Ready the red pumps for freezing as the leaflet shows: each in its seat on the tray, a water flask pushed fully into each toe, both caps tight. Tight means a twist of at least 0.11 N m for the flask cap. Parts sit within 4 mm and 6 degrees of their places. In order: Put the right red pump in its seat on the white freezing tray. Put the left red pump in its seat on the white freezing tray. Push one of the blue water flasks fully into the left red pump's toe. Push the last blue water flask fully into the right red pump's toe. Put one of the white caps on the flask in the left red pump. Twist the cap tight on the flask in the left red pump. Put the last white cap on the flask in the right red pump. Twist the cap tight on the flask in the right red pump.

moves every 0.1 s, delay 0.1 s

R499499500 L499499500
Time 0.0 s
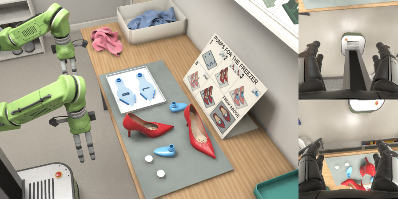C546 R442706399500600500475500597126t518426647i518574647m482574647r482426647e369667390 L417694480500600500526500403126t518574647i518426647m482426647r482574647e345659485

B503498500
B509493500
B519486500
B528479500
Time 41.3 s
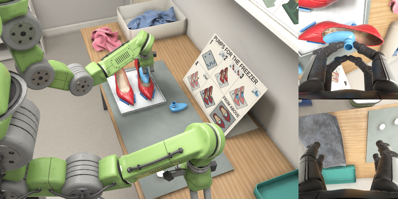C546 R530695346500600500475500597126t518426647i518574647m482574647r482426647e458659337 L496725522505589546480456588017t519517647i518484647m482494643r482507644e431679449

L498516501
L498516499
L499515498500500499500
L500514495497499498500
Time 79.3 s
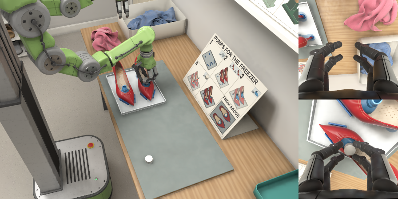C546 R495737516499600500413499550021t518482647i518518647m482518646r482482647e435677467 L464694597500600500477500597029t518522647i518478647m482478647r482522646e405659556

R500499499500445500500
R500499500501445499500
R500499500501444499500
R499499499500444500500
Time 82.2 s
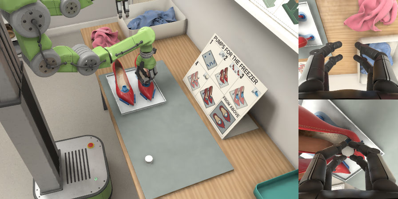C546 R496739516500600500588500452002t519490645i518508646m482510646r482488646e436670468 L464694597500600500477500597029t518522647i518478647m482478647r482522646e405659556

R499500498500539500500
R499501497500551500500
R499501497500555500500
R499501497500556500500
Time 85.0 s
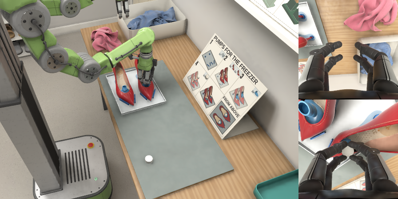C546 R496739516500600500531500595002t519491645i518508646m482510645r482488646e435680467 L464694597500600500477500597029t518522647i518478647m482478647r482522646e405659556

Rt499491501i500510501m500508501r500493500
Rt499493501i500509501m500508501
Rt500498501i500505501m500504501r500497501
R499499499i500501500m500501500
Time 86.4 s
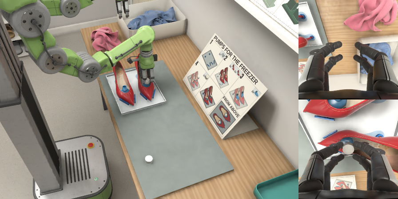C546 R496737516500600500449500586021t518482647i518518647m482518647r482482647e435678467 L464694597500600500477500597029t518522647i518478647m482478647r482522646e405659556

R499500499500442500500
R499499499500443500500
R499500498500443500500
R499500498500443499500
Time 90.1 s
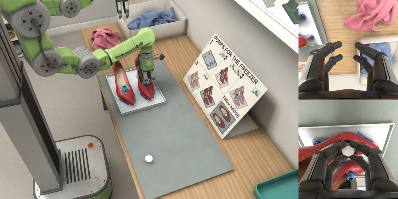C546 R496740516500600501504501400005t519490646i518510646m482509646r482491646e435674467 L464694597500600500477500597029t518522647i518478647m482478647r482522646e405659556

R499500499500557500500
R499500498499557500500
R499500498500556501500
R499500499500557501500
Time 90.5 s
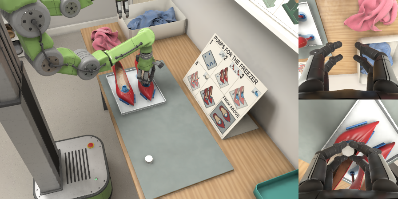C546 R496740516500600501431500428004t519490646i518510645m482509646r482491646e435676467 L464694597500600500477500597029t518522647i518478647m482478647r482522646e405659556

R499500499500557500500
R499501498500557500500
R499501498500557500500
R499500498500557501500
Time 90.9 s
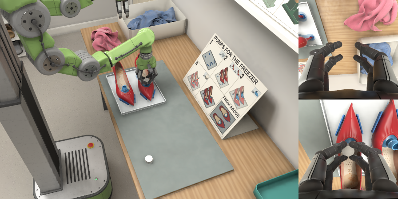C546 R496740516500600501400500490004t519490646i518510645m482509646r482491646e435678467 L464694598500600500477500597029t518522647i518478647m482478647r482522646e405659556

R500500498500556501500
R500501498500556501500
R499501498500556500500
R499500498500555500500
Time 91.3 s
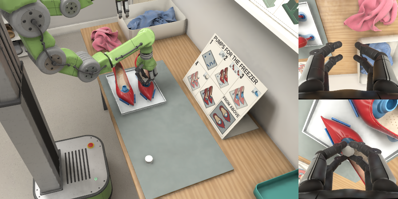C546 R496740516500600501430500572004t519490646i518510646m482509646r482491646e435679467 L464694598500600500477500597029t518522647i518478647m482478647r482522646e405659556

R499500498500549501500
R499500498500531501500
hold
R498500499500502500500
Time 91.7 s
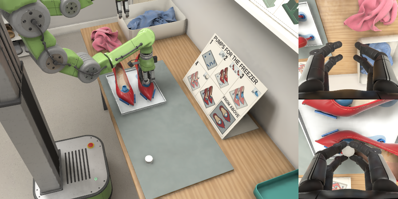C546 R496740516500600501470499595004t519490646i518510646m482510646r482492646e435679467 L464694598500600500477500597029t518522647i518478647m482478647r482522646e405659556

hold
hold
R499500498500509500500
R499500498500516500500
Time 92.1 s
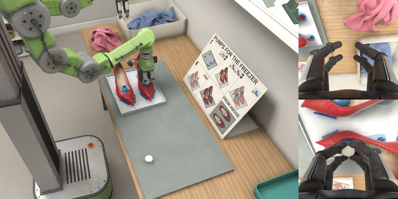C546 R496740516500600500477500597004t519490646i518510646m482510646r482492646e435680467 L464694597500600500477500597029t518522647i518478647m482478647r482522646e405659556

R499500498500513500500
hold
hold
R498500499500508500500
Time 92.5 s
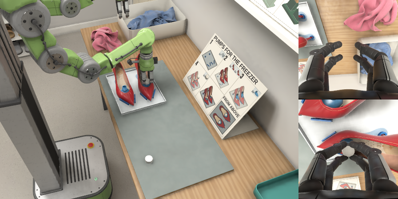C546 R496740516500600500485500599004t519490646i518510646m482510646r482493646e435680467 L464694598500600500477500597029t518522647i518478647m482478647r482522646e405659556

R498500499500515501500t500505498i500493497m500493497r500506497
R498500499500515501500t500502499i500498499m500498499r500502499
R498500499500511500500t500499500i500501500m500501500r500499500
R498499499500509500500i500501500
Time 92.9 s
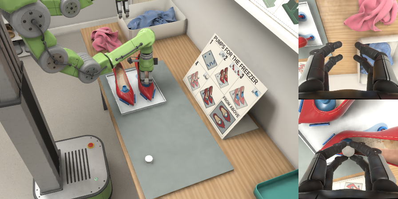C546 R496740516500600500504500600007t519489646i518512646m482511646r482493645e435680467 L464694597500600500477500597029t518522647i518478647m482478647r482522646e405659556

R498499499500508500500
R499499499500507500500
R499499499500507500500r500498501
hold
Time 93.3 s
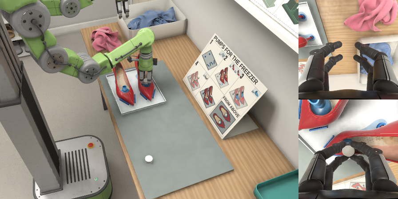C546 R495740516500600500514500599009t519488647i518513646m482512646r482493645e435680467 L464694597500600500477500597029t518522647i518478647m482478647r482522646e405659556

Ri500498499r500497501
hold
Rt499503499i500497499r500496502
R499499499501501500500
R499499499501505500500r500495502
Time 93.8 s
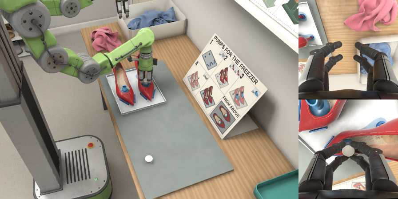C546 R495740516500600500515500599009t519488647i518513646m482512646r482493645e435680467 L464694597500600500477500597029t518522647i518478647m482478647r482522646e405659556

R499500499500508500500i500496499m500498500
Rt500504498m500498499
Rr500494502
Ri500496498
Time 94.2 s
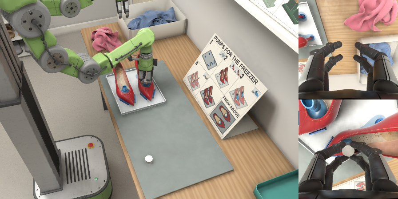C546 R496740516500600500521500598009t519487646i518512646m482511646r482493645e435680467 L464694597500600500477500597029t518522647i518478647m482478647r482522646e405659556

Rt500505498
R498499498500502501500r500493502
R498499498500505501500
R499500499500507500500t500506498r500493503
R498500499500506500500r500492503
R499499499
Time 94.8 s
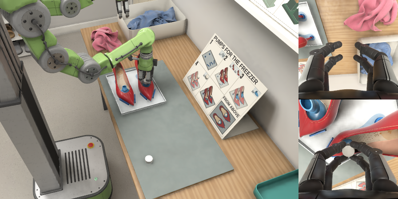C546 R495740516500600500528500596005t519490645i518511645m482512646r482487647e435680467 L464694597500600500477500597029t518522647i518478647m482478647r482522646e405659556

Ri500497499r500499500
Rr500502499
R500499499501499500500t499502499r500505499
R499499499501493500500r500505499
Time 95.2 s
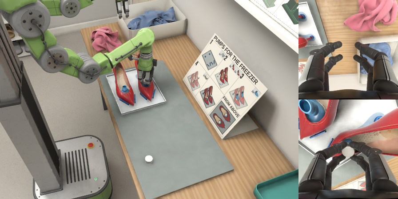C546 R495740516500600500529500596004t519491645i518510645m482512646r482486647e435680467 L464694597500600500477500597029t518522647i518478647m482478647r482522646e405659556

R499499499500487500500m500497499r500506498
R499499499500484500500t500501499i500498500
R500499499500485499500m500496499r500506498
Ri500498500r500506498
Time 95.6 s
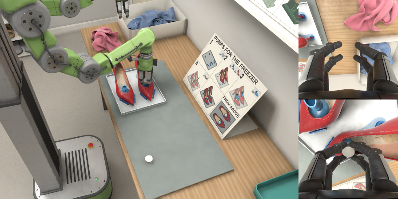C546 R495740516499600501511500599005t519490645i518511645m482512646r482488647e435680467 L464694597500600500477500597029t518522647i518478647m482478647r482522646e405659556

R499499499500500500500t500498500i500501500m500499499r500503498
R499498499500504500500t500495500i500504499m500501499r500501497
Rt500494500m500502499r500500497
Ri500504500r500500498
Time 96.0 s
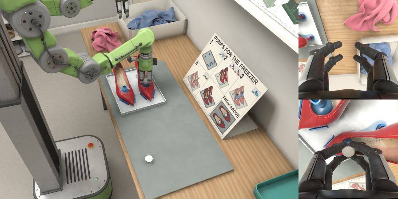C546 R495740516500600500510500599010t519487645i518513645m482513646r482489645e435680467 L464694597500600500477500597029t518522647i518478647m482478647r482522646e405659556

R499498499t500498501i500503500m500502500r500499499
R499492499t500500501m500502500r500499500
R500486499i500502500r500498501
R500480499i500500501
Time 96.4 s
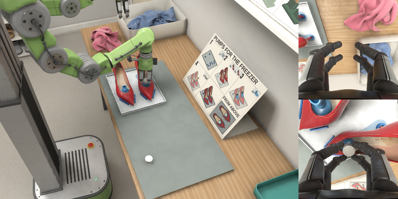C546 R495738516500600500510500599016t519484646i518516645m482515646r482488644e435680467 L464694597500600500477500597029t518522647i518478647m482478647r482522646e405659556

R499479499m500501501r500496502
R499484499t500499501m500501501
Rr500497502
hold
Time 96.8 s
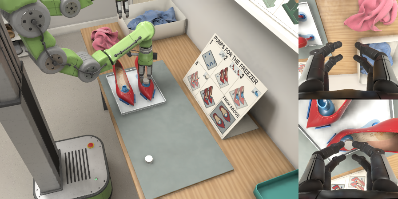C546 R495731516500600501510499599017t519484647i518517646m482516646r482485646e435678467 L464694597500600500477500597029t518522647i518478647m482478647r482522646e405659556

Rr500499500
R499500497500499500500t499497500i500503500m500503500r500497500
R499499488500497500500t499496499i500504500m500504500r500496499
R500499476500493500500r500496500
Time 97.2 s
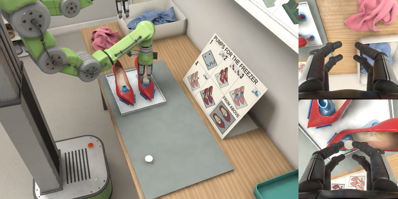C546 R495731515500600500509500600019t519482647i518517646m482518647r482483647e435679466 L464694598500600500477500597029t518522647i518478647m482478647r482522646e405659556

R501499461500489500500t500498500
R501500450500486500500
R501500443500484500500
R501500439500483500500
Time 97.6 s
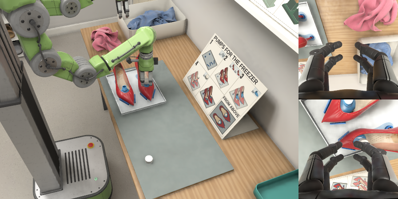C546 R496731499500600501493499600025t518479647i518520646m482520647r482480646e430681457 L464694597500600500477500597029t518522647i518478647m482478647r482522646e405659556

R501501439499483500500
R502501439499483500500
R502501440499483500500
R502501439499483500500
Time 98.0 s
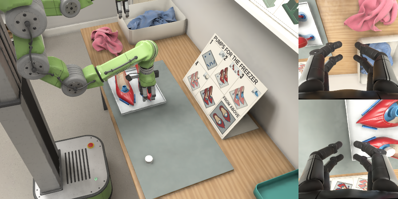C546 R497731474500600501469499595025t518479647i518520646m482520647r482480646e424682449 L464694597500600500477500597029t518522647i518478647m482478647r482522646e405659556

R501502439499482500500
R502502439499482500500
R502503439499483500500
R501503439499483500500
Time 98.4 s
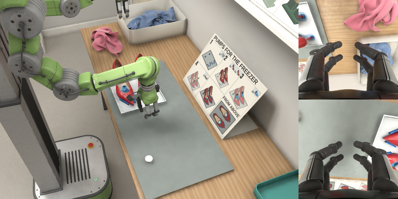C546 R497732447499600501444498583025t518479647i518520646m482520647r482480646e421681444 L464694597500600500477500597029t518522647i518478647m482478647r482522646e405659556

R501504440498483500500
R502505440498483499500
R502507442499483499500
R501509445499484500500
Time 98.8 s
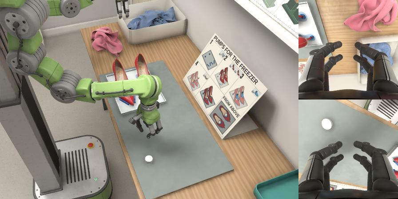C546 R498734425500600501428499570025t518479647i518520646m482520647r482480646e423680440 L464694597500600500477500597029t518522647i518478647m482478647r482522646e405659556

R501510457499488500500
R500511470499492500500
R500508485
Re500491500
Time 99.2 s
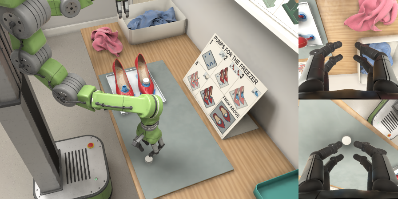C546 R498739409499600501418499557025t518479647i518520646m482520647r482480646e427680436 L464694597500600500477500597029t518522647i518478647m482478647r482522646e405659556

Re498491501
hold
hold
R499508500500499499500
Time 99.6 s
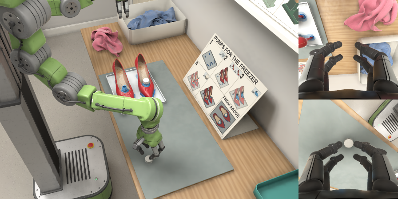C546 R498739409499600500418499558025t518479647i518520646m482520647r482480646e426678436 L464694597500600500477500597029t518522647i518478647m482478647r482522646e405659556

R498517500
R498523500
R498524500
R499520501499501499500
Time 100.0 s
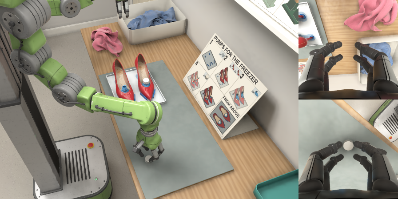C546 R498747409500600500418499557025t518479647i518520646m482520647r482480646e426680436 L464694597500600500477500597029t518522647i518478647m482478647r482522646e405659556

R499514501t500503500i500498500m500497500r500503500
R499508500t500505500i500496500m500495500r500505500
Rt500505500
R499501500t500505500i500496500m500495500r500505500
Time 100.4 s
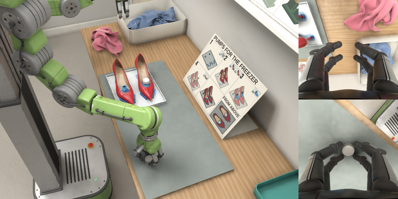C546 R498752409500600499418500557020t518483647i518518646m482518647r482483647e426681436 L464694597500600500477500597029t518522647i518478647m482478647r482522646e405659556

R499500500t500505500i500496500m500495500r500505500
Rt500505500i500496500m500495500r500505500
Rt500505500i500496500m500495500r500505500
Rt500500499i500496500m500500499r500505500
